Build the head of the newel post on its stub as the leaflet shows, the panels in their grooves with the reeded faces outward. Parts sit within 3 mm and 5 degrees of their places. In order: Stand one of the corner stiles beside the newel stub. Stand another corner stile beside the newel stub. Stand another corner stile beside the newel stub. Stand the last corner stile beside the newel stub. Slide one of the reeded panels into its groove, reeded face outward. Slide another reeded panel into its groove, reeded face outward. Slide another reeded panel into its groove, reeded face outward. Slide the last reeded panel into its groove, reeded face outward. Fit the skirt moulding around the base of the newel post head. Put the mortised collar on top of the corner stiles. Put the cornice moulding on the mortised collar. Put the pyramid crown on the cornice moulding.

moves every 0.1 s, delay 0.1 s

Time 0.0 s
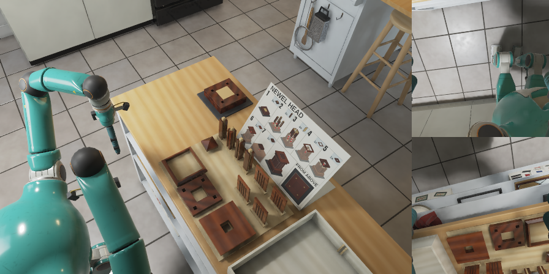C553 R432717349499600500465500594126t500425646i512574647m488574647e460695291 L415736430501600500536499407126t500575645i512426647m488426647e350702457

hold
R500498500 L500498500
R499493500e499494500 L499493500e498493498
R499487500e497487499 L499487499e497485497
R499482499e496481498 L499482499e496479496
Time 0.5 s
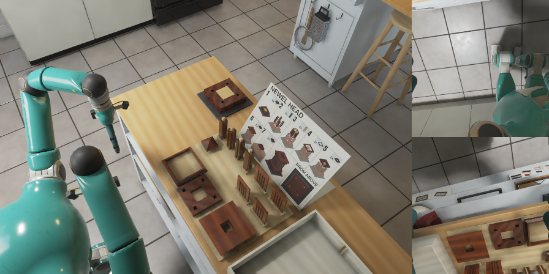C553 R432715349500600500465500594126t500425646i512574647m488574647e459694291 L415733430501600500536499407126t500575645i512426647m488426647e349701457

R499478499e495479498 L500477500e496476495
R499473500501500499500e494477500 L500472500500500499500e497474493
R498475500e494478500 L500475500e496475494
R495477498501500498500e494477498 L499479500e497477495
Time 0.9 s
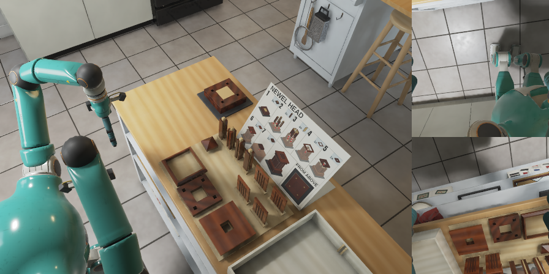C553 R431704349500600501465499594126t500425646i512574647m488574647e457685290 L415723429502600500536499407126t500575645i512426647m488426647e348691454

R493476497501500497500e491475497 L500480500e497477496
R492473497501500497500e489472496 L500478500e497476495
R491473497501500497500e490473496 L499480499e496476495
R490472496501500497500e489472496 L499480499e496475495
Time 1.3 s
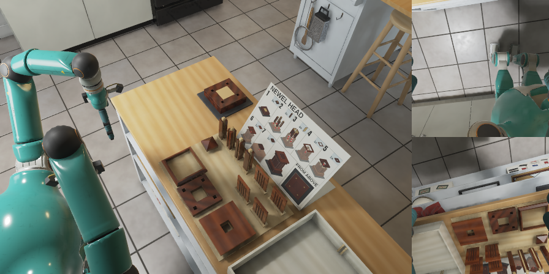C553 R429693348504600502465499594126t500425646i512574647m488574647e453674289 L414713429502600500536499407126t500575645i512426647m488426647e346680452

R488469495501500496500e485468494 L500477500e495473494
R487468495502500495500e483467493 L500477500e495472493
R485467495502500495500e482467493 L499478499500500499500e494473493
R484467494502500495500e480467493 L499479500e494473493
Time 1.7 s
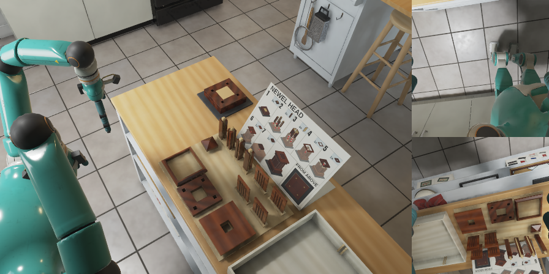C553 R423679346511599505465499594126t500425646i512574647m488574647e447660287 L414704429502600500535499407126t500575645i512426647m488426647e345669449

R483467493502500494500e480467492 L500480500e495472492
R480465492503500494500e476465490 L500480500e496470490
R478466492503500494500e475466491 L501482500500500500500e496470489
R481474493502500495500e479470491 L502487500500500501500e497472490
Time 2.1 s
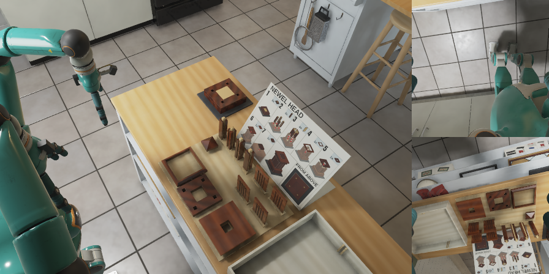C553 R415664343519598509465499594126t500425646i512574647m488574647e438645283 L414694429503600500535499406126t500575645i512426647m488426647e342656445

R489485496501500496500e486479492 L503495501e499479493
R497494499 L503501501500500501500
L502503501
hold
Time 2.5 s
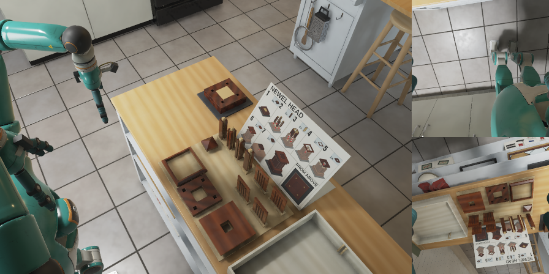C553 R411659342524597510465499594126t500425646i512574647m488574647e432636280 L415693429500600500535500406126t500575645i512426647m488426647e342647442

hold
hold
hold
hold
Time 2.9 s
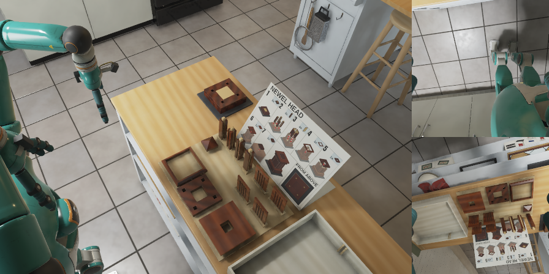C553 R411658341524597510465499594126t500425646i512574647m488574647e432637280 L415693430501600500535500406126t500575645i512426647m488426647e342648442

hold
hold
hold
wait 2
L499499502
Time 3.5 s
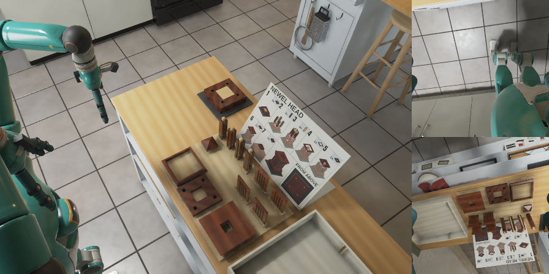C553 R411658342524597510465499594126t500425646i512574647m488574647e432636280 L415693430501600500535500406126t500575645i512426647m488426647e342648442

L499498505500499499500
L498498510500499498500e494502502
L496497515500499497500e490502503
L495497519500498497500e488504505
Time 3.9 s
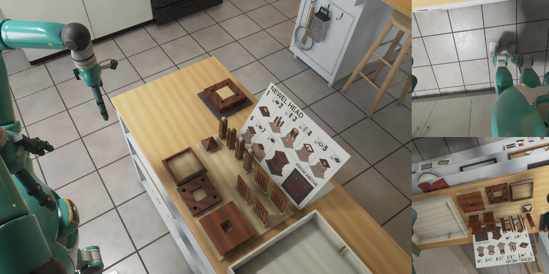C553 R411658342524597510465499594126t500425646i512574647m488574647e432637280 L414692433503600500536499407126t500575645i512426647m488426647e341648443

L494497523500497496500e487505506
L493498527500497496500e485508507
L491498530500498495500e484509508
L490501533500498495500e483511510
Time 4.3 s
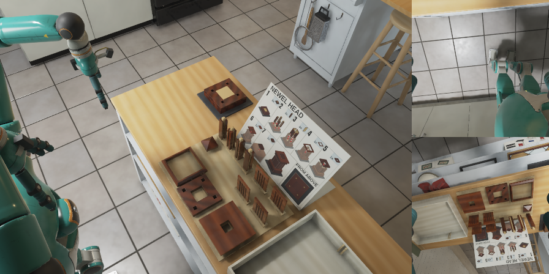C553 R411658342524597510465499594126t500425646i512574647m488574647e432637280 L412691444509600500540496408126t500575645i512426647m488426647e335651446

L489503535500498495500e483513511
L488506536500498496500e484515512
L488510536499499496500e485517513
L489513536499500496500e486518514
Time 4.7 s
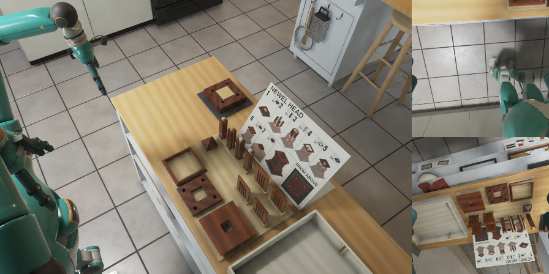C553 R411658342524597510465499594126t500425646i512574647m488574647e432637280 L407693459516599499542493410126t500575645i512426647m488426647e327657451

L490518535499501497500e489521515
L492522532498502498500
L494525529498503499500e495523515
L497527526499504499500e498523515
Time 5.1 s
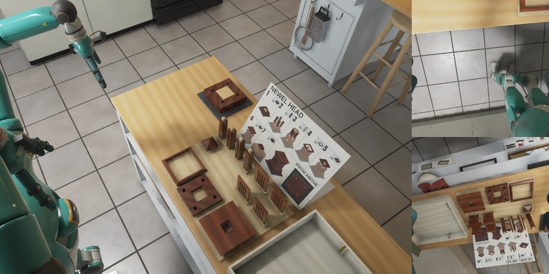C553 R411658342524597510465499594126t500425646i512574647m488574647e432637280 L403702474520598495539488409126t500575645i512426647m488426647e322666457

L500531523499505500500e502523516
L503532519499507501500e506522516
L507531515499508501500e509520514
L510532511500509502500e512521514
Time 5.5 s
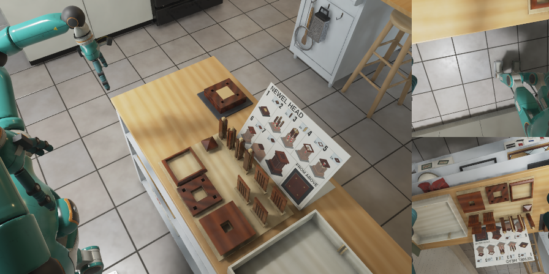C553 R411658342524597510465499594126t500425646i512574647m488574647e431636280 L403715483519598492531486406126t500575645i512426647m488426647e322676464

L512531507501510503500
L513527504501511503500
L513527503502511503500
L514523502503510503500e517510507
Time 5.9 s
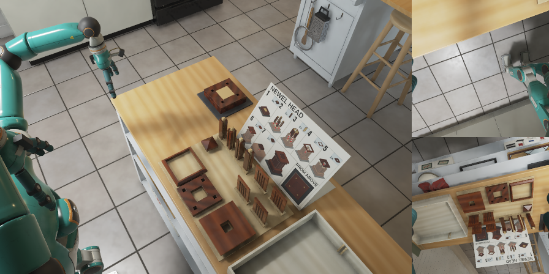C553 R411658341524597510465499594126t500425646i512574647m488574647e431636280 L408729486514599490516487402126t500575645i512426647m488426647e329684470

L514521500503510503500e518507506
L514517499503511503500e518503504
L512515499504510504500e517501503
L512511499504509503500e516500502
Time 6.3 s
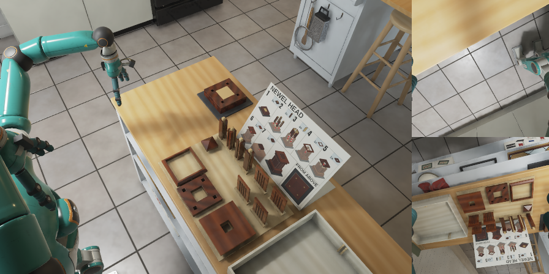C553 R411658342524597510465499594126t500425646i512574647m488574647e432636280 L414737486507599492501492400126t500575645i512426647m488426647e337687472

L510510499504508503500e514499501
L508508499504507503500
L507505499503506502500
L505504499502505502500
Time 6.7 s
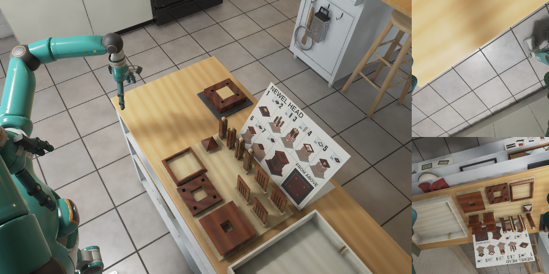C553 R411658341524597510465499594126t500425646i512574647m488574647e432637280 L418741486502600498489498401126t500575645i512426647m488426647e343687473

L504502500502504501500
L502501500e503496499
L501501500
L500500500500500500500
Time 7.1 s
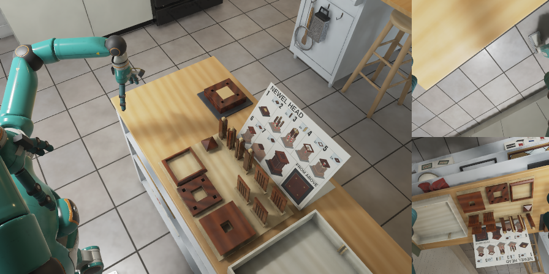C553 R411658342524597510465499594126t500425646i512574647m488574647e431636280 L420742486500600500485500401126t500575645i512426647m488426647e346687473

L500501500
hold
Lt500498500i500502500m500502500
Lt500490500i500510500m500510500
Lt500488500i500512500m500512500
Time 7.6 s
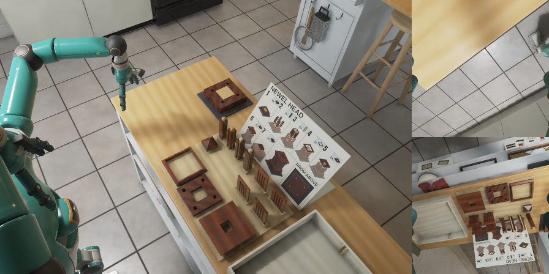C553 R411658342524597510465499594126t500425646i512574647m488574647e432636280 L420742486500600500485500401126t500574646i512427647m488427647e346687473

Lt500489500i500511500m500511500
Lt500492500i500511500m500511500
Lt500494500i500511500m500511500
Lt500495500i500511500m500511500
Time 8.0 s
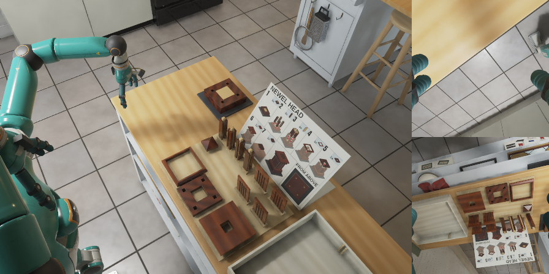C553 R411658342524597510465499594126t500425646i512574647m488574647e431636280 L420742486500600500485500401100t500560646i512443647m488443647e346687473

Lt500494500i500511500m500511500
Lt500493500i500511500m500511500
Lt500492500i500511500m500511500
Lt500492500i500511500m500511500
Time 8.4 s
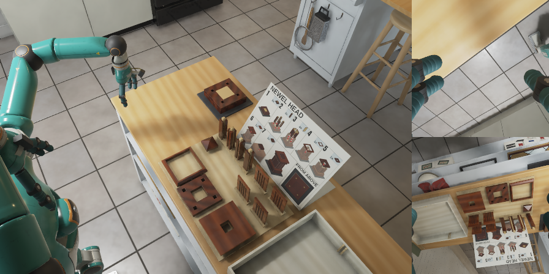C553 R411658341524597510465499594126t500425646i512574647m488574647e431636280 L420742486500600500485500401080t500553646i512456647m488456647e346687473

Lt500491500i500505500m500505500
Lt500491500i500505500m500505500
Lt500491500
Lt500501500
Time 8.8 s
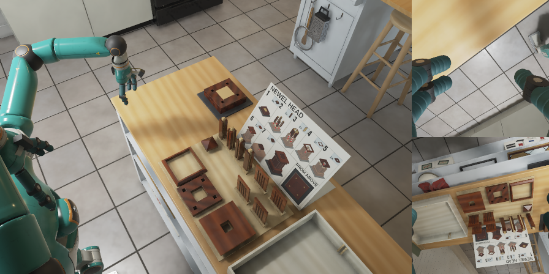C553 R411658341524597510465499594126t500425646i512574647m488574647e431636280 L420742486500600500485500401062t500542646i512464647m488464647e346687473

Lt500494499i500507499m500507499
Lt500496500i500500499m500500499
L500509500t500491499i500505499m500505499
L500520500t500498500i500497500m500497500
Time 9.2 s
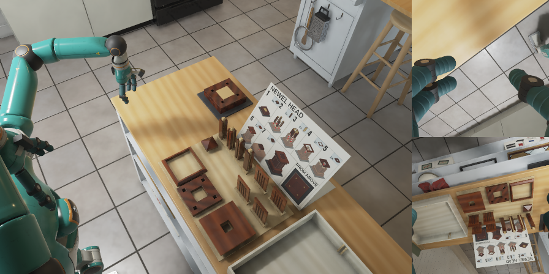C553 R411658341524597510465499594126t500425646i512574647m488574647e431636280 L420743486500600500485500401052t500537646i512467646m488467646e346687473

L500524500
L500520500
L500512500
hold
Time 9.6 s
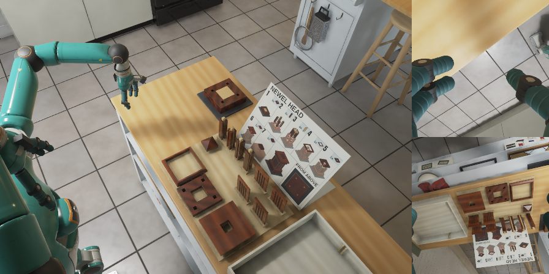C553 R411658342524597510465499594126t500425646i512574647m488574647e431636280 L420752486500600500485500401053t500536646i512466646m488466646e346688474

L500501500
hold
L500500500
B500501498
B500504493
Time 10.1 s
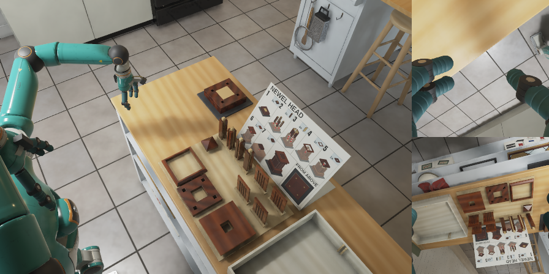C553 R411658341524597510465499594126t500425646i512574647m488574647e431636280 L420752486500600500485500401053t500536646i512465646m488465646e346689474

B501509486
B502513480
B502516474
B503520468
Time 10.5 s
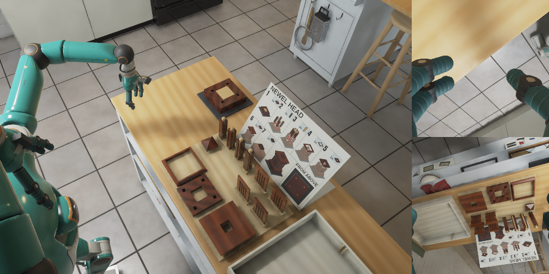C553 R410658343524597509469499595126t500425646i512574647m488574647e429636280 L426752487500600500480500402053t500536646i512465646m488465646e350689477

B503523463
B504526458
B504529453
B505532449
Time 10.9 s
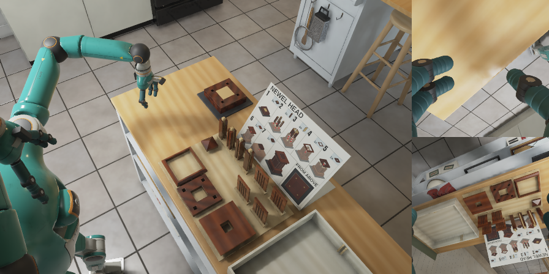C553 R409658347525597506481499598126t500425646i512574647m488574647e420636282 L441752488500600500468500405053t500536646i512465646m488465646e364689487

B505533446
R500500500 B505535443
B506537440
B506537439
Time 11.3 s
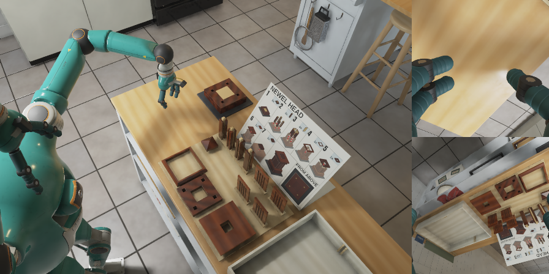C553 R407658353526597502498499600126t500425646i512574647m488574647e408636287 L463752486500600500453500412053t500536646i512465646m488465646e386689498

B506538438
B506538438
B506537440
B506536441
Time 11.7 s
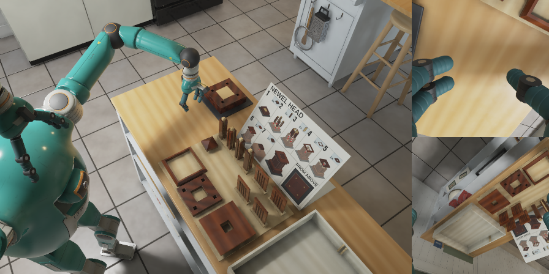C553 R407658360526597497516499599126t500425646i512574647m488574647e395636295 L486752480500600500437500422053t500536646i512465646m488465646e413689506

B506535443
B505534445
B505532448
B504529452
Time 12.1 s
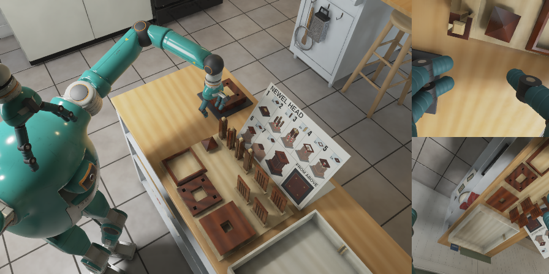C553 R408658366525597492533499594126t500425646i512574647m488574647e385636304 L507752471500600500425500434053t500536646i512465646m488465646e439689509

B504527457
B503524462
B503520467
B502516473
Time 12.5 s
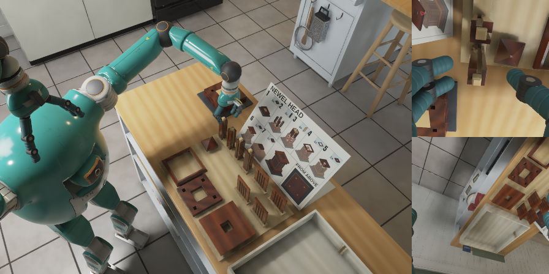C553 R409658370524597489545499589126t500425646i512574647m488574647e378636313 L521752462500600500417500444053t500536646i512465646m488465646e460689508

B502513479
B501509485
B500505491
hold
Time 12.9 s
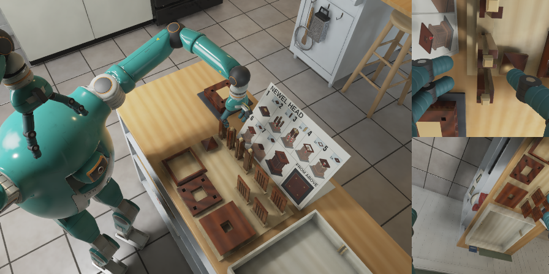C553 R410658372523597488550499587126t500425646i512574647m488574647e375636317 L527752457500600500414500449053t500536646i512465646m488465646e470689507

hold
hold
hold
hold
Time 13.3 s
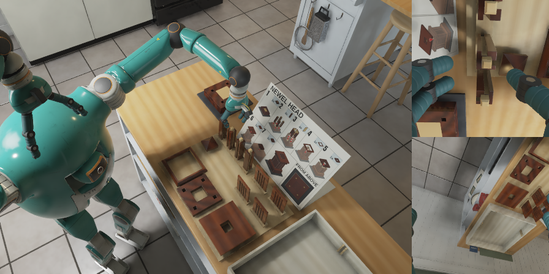C553 R409658372523597488550499587126t500425646i512574647m488574647e375636317 L526752457500600500414500449053t500536646i512465646m488465646e470689506

hold
hold
L498508499t500497500i500502500m500502500
L496517498t500495500i500505500m500505500
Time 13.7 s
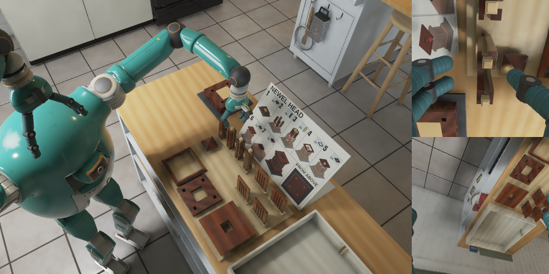C553 R409658372523597488550499587126t500425646i512574647m488574647e375636317 L526752457500600500414500449053t500536646i512465646m488465646e470689506

L495522497t500495500
L495524498t500495500i500505500m500505500
L497523499t500495500i500504500m500504500
L499520499t500495500i500504500m500504500
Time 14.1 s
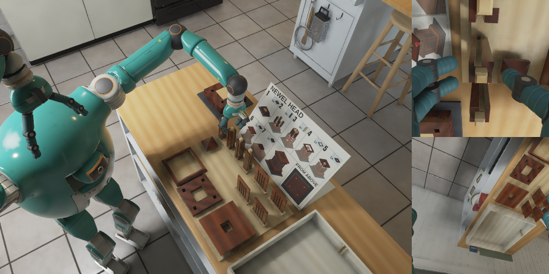C553 R409658372523597488550499587126t500425646i512574647m488574647e375636317 L524762456500600500414500449042t500530646i512470646m488470646e471690507

L500514500t500495500i500504500m500504500
L500509500t500495500i500504500m500504500
L500505500t500495500i500504500m500504500
Lt500495500i500504500m500504500
